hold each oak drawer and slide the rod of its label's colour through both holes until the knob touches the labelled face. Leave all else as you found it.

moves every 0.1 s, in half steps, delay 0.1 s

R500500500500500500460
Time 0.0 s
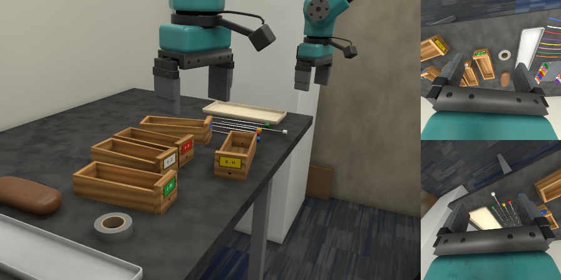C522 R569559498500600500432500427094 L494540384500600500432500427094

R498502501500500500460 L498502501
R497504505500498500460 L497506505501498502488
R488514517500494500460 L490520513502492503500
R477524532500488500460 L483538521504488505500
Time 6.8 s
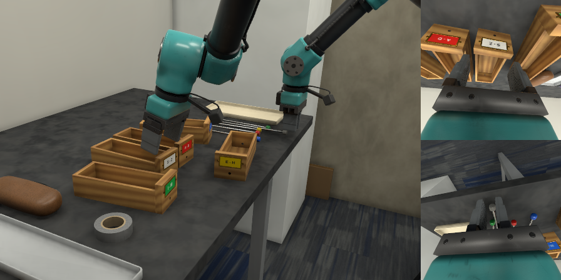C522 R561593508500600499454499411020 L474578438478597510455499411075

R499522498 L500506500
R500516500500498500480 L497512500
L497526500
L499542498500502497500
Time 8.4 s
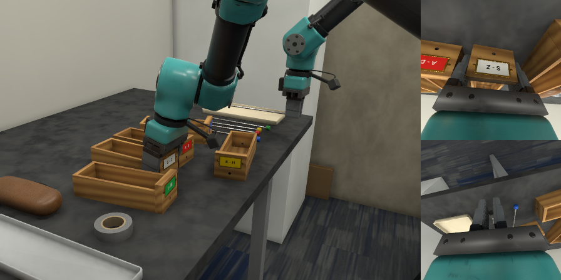C522 R560581502496600493455492411012 L474590438479597511454500411070

R486492409467500516500 L500448500
R486496406465500517500 L500428500
R486498406465500517500 L501424502
R486498406465502517500 L502434503502500499500
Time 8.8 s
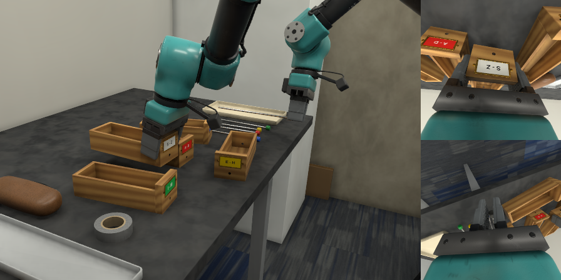C522 R557578480483593467457463417012 L474578438479597511454500411070

R486496406467502516500 L509456508508500497500
R485496404465500517500 L518476516515500493500
R485496407467500519500 L526494523521500491500
R488496408467500519500 L531498526524498488500
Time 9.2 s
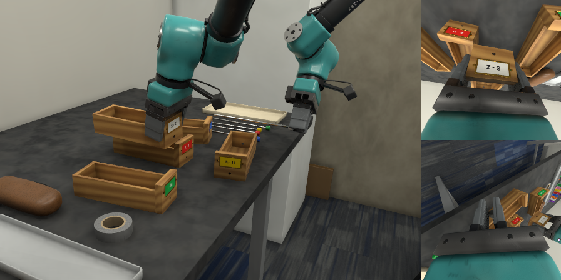C522 R553577459472580447463439429012 L477570441483597518454509411070

R488496408465500517500 L530500525524498488500
R488496408465500517500 L525500521519500492500
R488494408467500519500 L514498512512500496500
R488494408467500519500 L507498505
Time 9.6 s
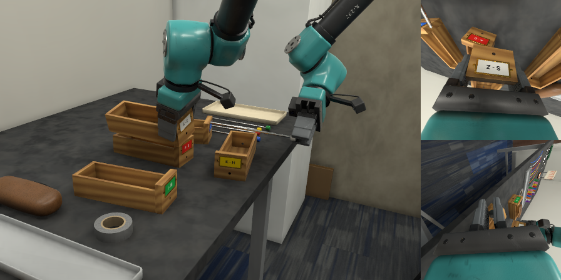C522 R550576439462560430472420447012 L483571445490594533456525414070

R489496409465500517500
R488496415467500516500
R490496426471500515500
R491496441477500513500
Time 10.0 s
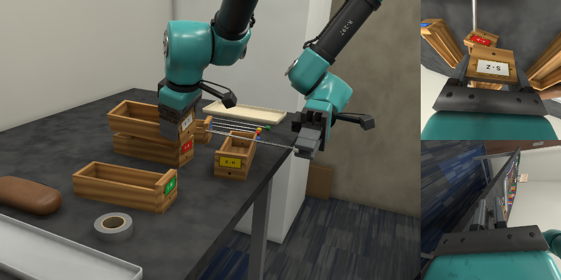C522 R548575420456537418483407467012 L483570446490594534457526414070

R490498465485500507500
R483500488492500503500
R475500504
R472500512
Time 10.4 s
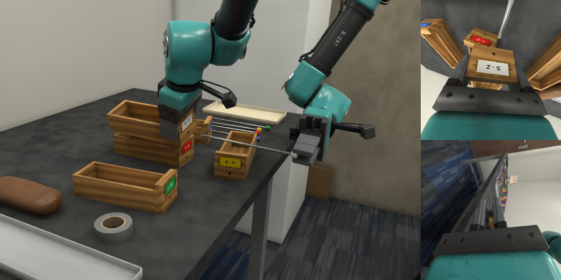C522 R545574414454527415488404476012 L483570446490594534457526414070

R479500512
R489500506
hold
hold
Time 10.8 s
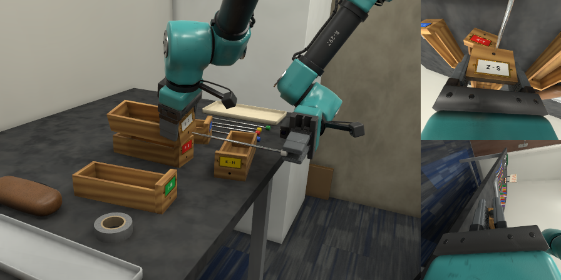C522 R541574416454527415488404476012 L483570446490594534457526414070

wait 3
R495504504
R492506506
R491504505
R491500505
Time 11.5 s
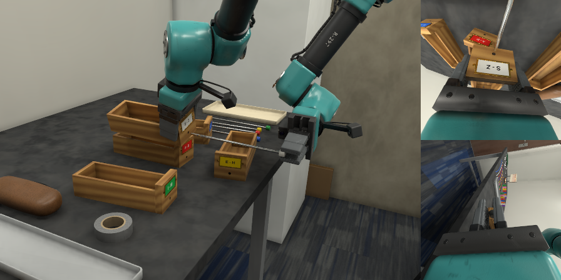C522 R540575417454526415488404476012 L483570446490594534457526414070

R489498506
R489498506
R492500503
hold
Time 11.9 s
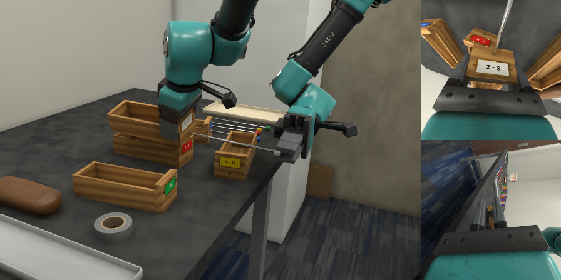C522 R538575418454526415488404476012 L483570446490594534457526414070

hold
R485500507
R470500516
R455498523
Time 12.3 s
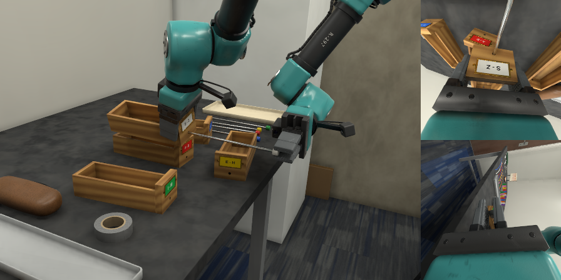C522 R536575419454526415488404476012 L483570446490594534457526414070

R441498529
R431498535500500500500
R426500539
R425498537
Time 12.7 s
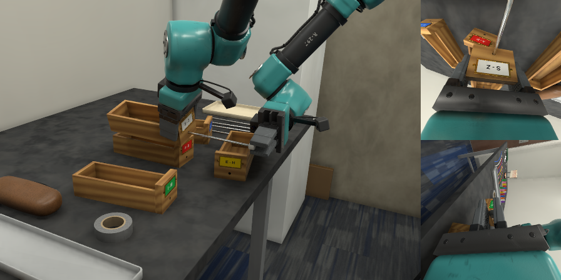C522 R524574425455527415488404476012 L483570446490594534457526414070

R428498535
R437500530
R449500526
R461500518
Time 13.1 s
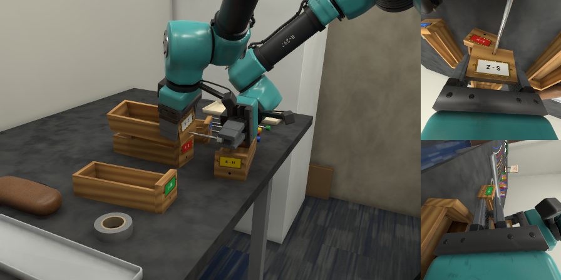C522 R508574433455527415488404476012 L483570446490594534457526414070

R474500513
R483500508
R492500503
hold
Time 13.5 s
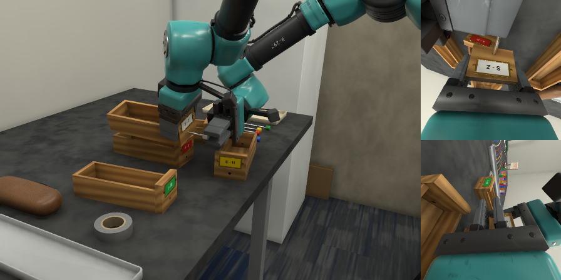C522 R502574436454527415488404476012 L483570446490594534457526414070

hold
R498500501
hold
R500500500
hold
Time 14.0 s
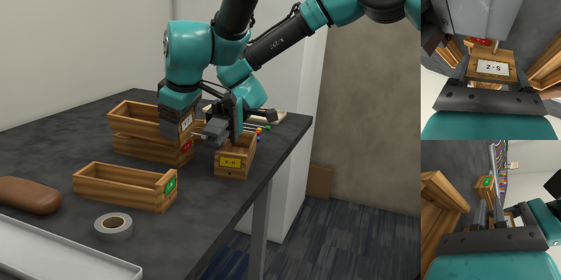C522 R501574436454526415488404476012 L483570446490594534457526414070

hold
R492500503499500498500
R483498508
R482500509
R483500508
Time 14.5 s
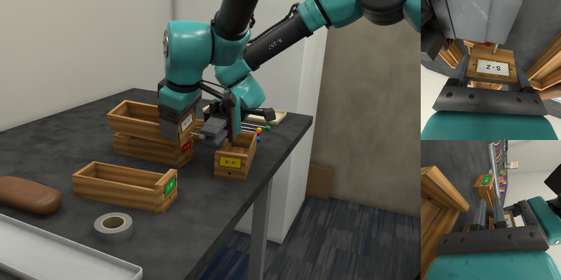C522 R500574437454526415487403477012 L483571446490594534457526414070

R487500506
R489500506
hold
R498500501
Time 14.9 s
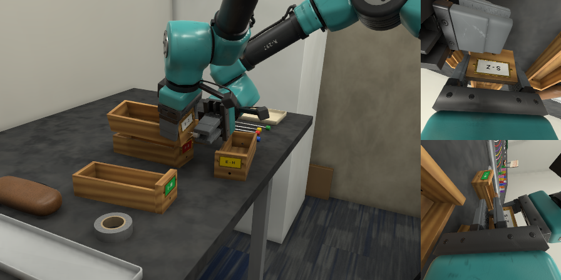C522 R497574439454526415487404477012 L483570446490594534457526414070

L500498500501500502500
hold
hold
R491500505
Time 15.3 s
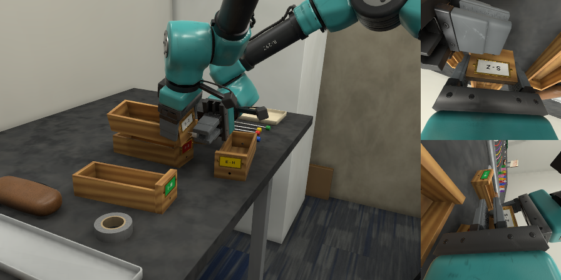C522 R497574439454526415488403477012 L483570446490594534456526414070

R483500508
R483500508
R487500506 L500500500
R492500503
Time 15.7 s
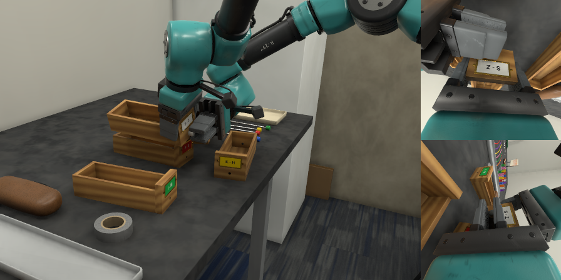C522 R494574440454526415487404477012 L483570446490594534456526414070

R497500502500500500510
R497500502500500500508
hold
hold
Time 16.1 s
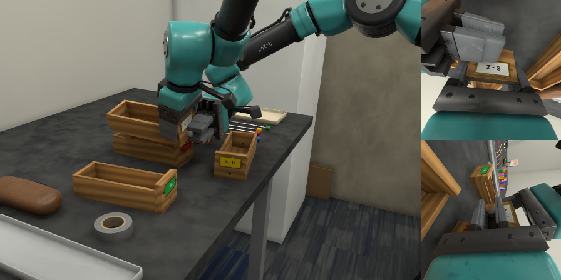C522 R493574441455526415488404477021 L483571446490593534457526414070

R500498500
R504498499
R510498500
R524496498
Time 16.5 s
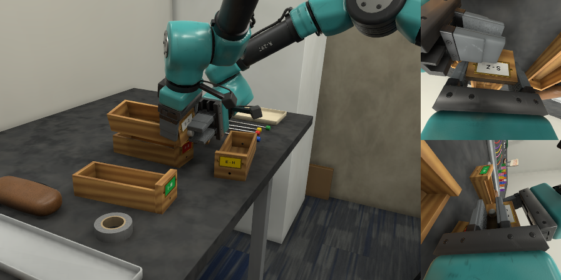C522 R494574441455526415488404477020 L483570446490594534457527414070

R538496500502500499500
R547498511506500495500 L497498500
R548500525512500493500 L496500498498500501500
R545502544520500489500 L490500490491500505500
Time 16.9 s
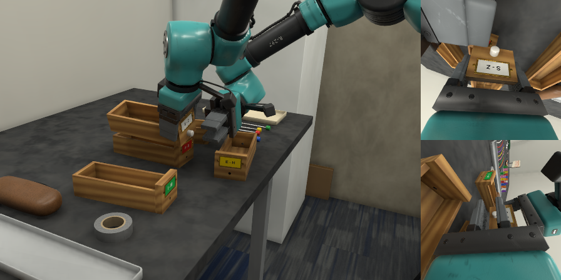C522 R502574442455530416485405474020 L483571446490594534456526414070

R542506559527500486500 L479502483485500510500
R542508569530502484500 L470502475479500512500
R543508573532502482500 L465504472474500513500
R544508575535500483500 L468506477477500513500
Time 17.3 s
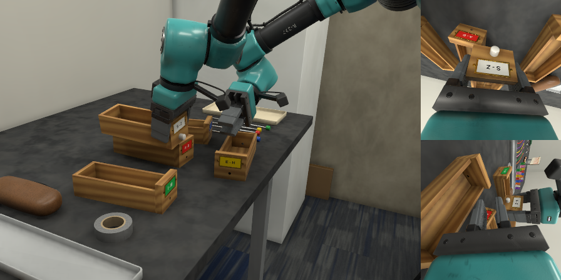C522 R512575455458550424475414456020 L478571441484596521455512411070

R543506573535500483500 L477512480483500511500
R544506575533502481500 L487532487
R545508576533502481500 L495552497497500502500
R545508576533502481500 L498564501
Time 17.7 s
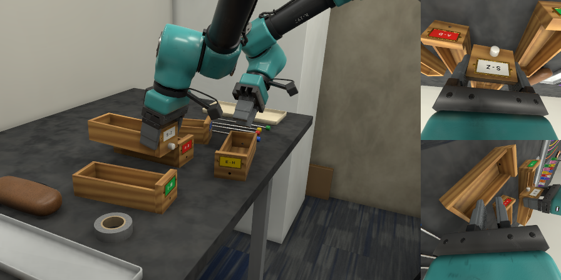C522 R522576472467573440464431437020 L474577438478597511455500411070

R544506575533502481500 L500564500
R545506576533502481500 L499552498
R545504576533502481500 L500532500
R545504576533500481500 L501516502
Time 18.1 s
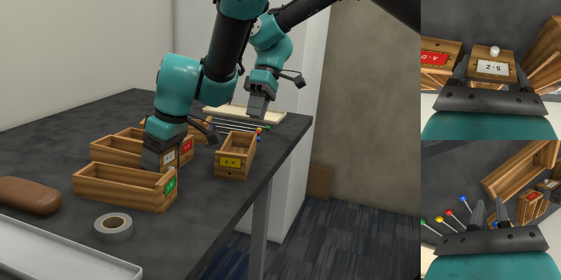C522 R531578486476587457457451425020 L473588438478597510455499411070

R545504576533500481500 L500510500
R547504578533502481500 L500504500
R545506576533502481500 L500504500498500501510
R542516569530502484500 L500504500498500501506
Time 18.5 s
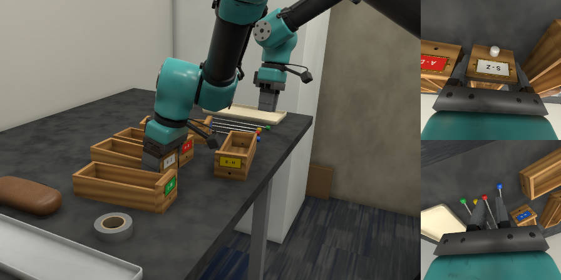C522 R543578505490598483451480415020 L474591438478597511455499411070

R535528559526502484500
R524546540517500489500
R512560521511500494500
R503550508
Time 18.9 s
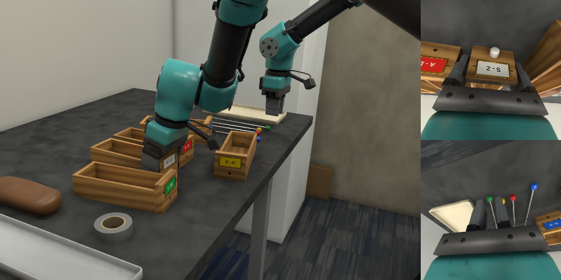C522 R549584515499600497449497414020 L474591438478597510455499411076

R501530502
R500514500
hold
hold
